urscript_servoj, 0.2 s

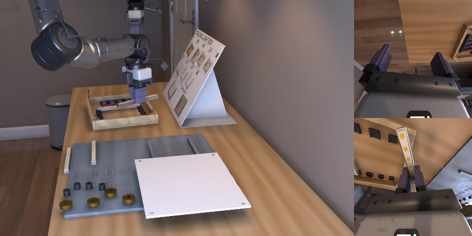R joints 20 35 -66 111 32 -86 18, 316 -142 100, 1 0 -100, 73 -69 1, 13. L joints 71 91 -121 135 51 -57 56, 223 405 230, 0 0 -100, 0 -100 0, 94. Torso joints 640. Base. Camera 595 -1625 521, -10 95 -31, 100 9 -3
servoj([0.3506, 0.6159, -1.1564, 1.9349, 0.5574, -1.5081, 0.3178]) # right
rq_move(221) # right
servoj([1.2450, 1.5841, -2.1061, 2.3533, 0.8849, -1.0033, 0.9819]) # left
rq_move(0) # left
set_torso([0.640])
set_base([0.000, 0.000, 0.0000])

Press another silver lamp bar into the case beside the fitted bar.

servoj([0.2817, 0.5208, -1.1561, 1.9616, 0.4661, -1.5855, 0.5193]) # right
rq_move(255) # right
servoj([1.2449, 1.5844, -2.1062, 2.3533, 0.8850, -1.0023, 0.9814]) # left
set_base([0.000, 0.000, 0.0001])
